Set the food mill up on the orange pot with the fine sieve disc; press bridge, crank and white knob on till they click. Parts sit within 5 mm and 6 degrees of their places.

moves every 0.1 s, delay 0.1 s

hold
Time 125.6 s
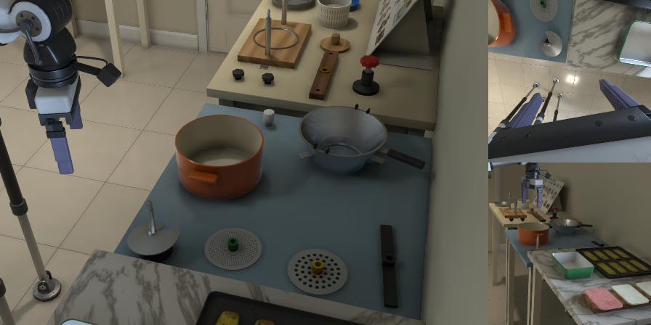C538 R433645445500600499509499400110e351609476

Re501504498
Re501511496
hold
hold
hold
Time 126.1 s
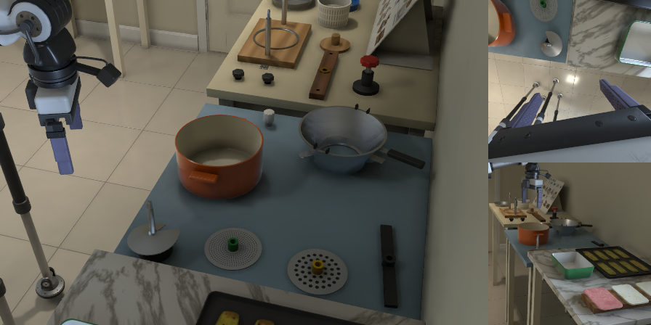C538 R433645446500600500509499400110e351611475

B501499500
B506494500
B513486500
B522477500
B529470500
B534465500
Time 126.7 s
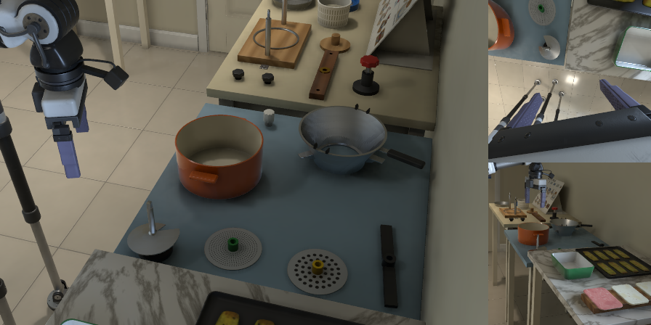C538 R437644441500600499509499400110e356611471

B537461500
B539459500
B540458500
B540459500
B537462500
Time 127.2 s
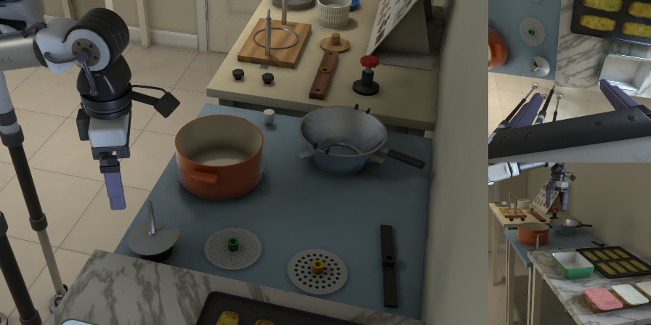C538 R458645423500600500509499400110e376611453

B532466499
B526472499
B520479500
B513487500
hold
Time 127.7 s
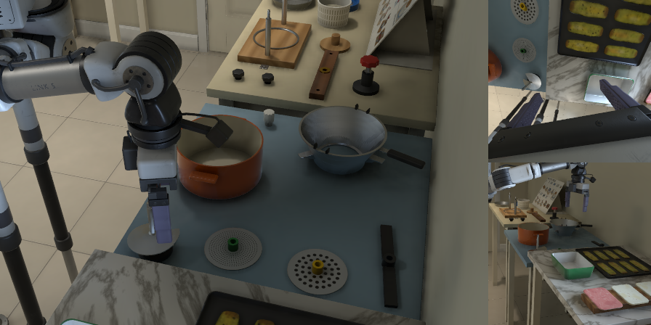C538 R475645408500600500508500400110e393611438

hold
hold
hold
hold
hold
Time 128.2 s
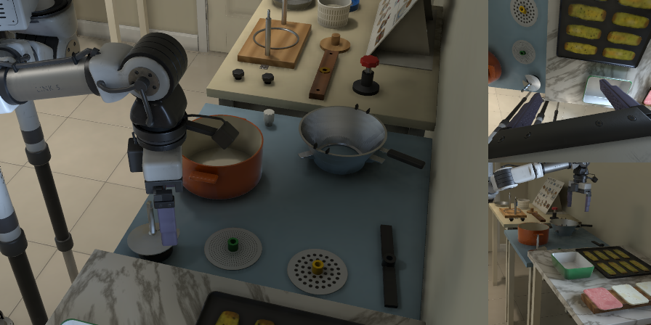C538 R476645408500600499508499400110e395611437

hold
R508503509501500500460
R517507520501500500460
R527511532502501500460
R532513539503501500460e521504497
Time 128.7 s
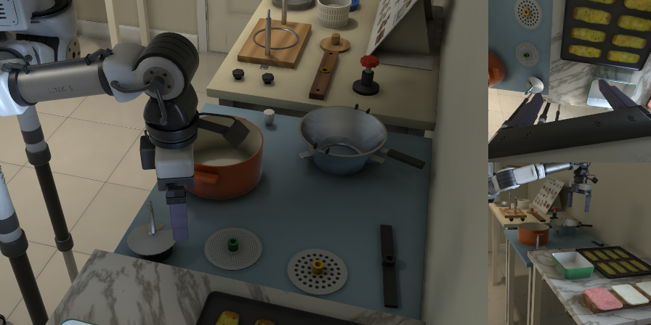C538 R482647414500600501508501400092e398612437

R536515544505501501460e526503498
R537516544505501501460e530505498
R537516545506501500466e531506499
R536516545506502500500e531507500
R536516545507502500500e533508501
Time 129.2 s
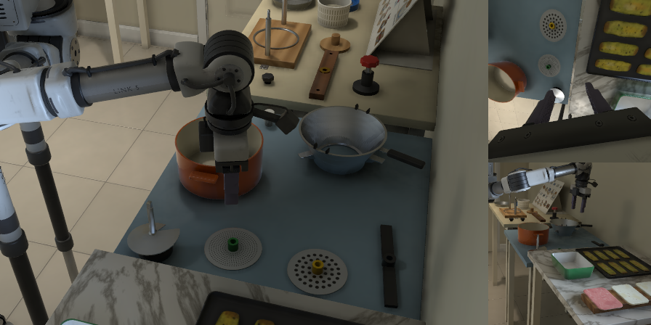C538 R499654434500600509506509401052e410614436

R536516544507502500500
R536516545507501500500
R536516545507502500500
R536517545507502500500e536513506
R536517544508502500500e535512508
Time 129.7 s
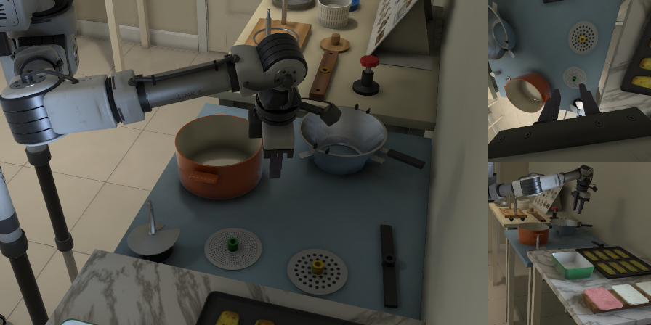C538 R517662457499598521503521402036e427620437

R535518545508501500500e535512510
R535518545507502500500
R535518545507502500500
R535518544507502500500
R535520544506502499500e536515518
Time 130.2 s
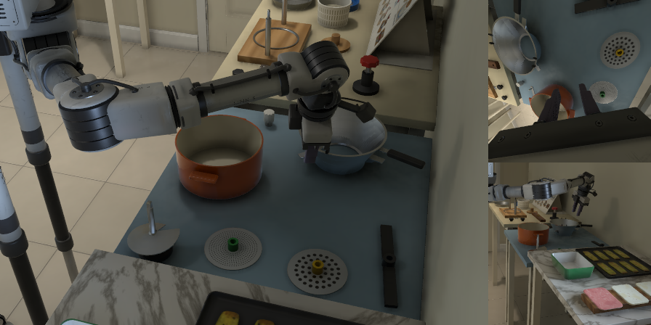C538 R535671480500594533500533406036e446627443

R534521545506502499500e535513520
R533522545506501500500
R532523544505501500500
R530526542504501499500
R526528539503501499500e526516523
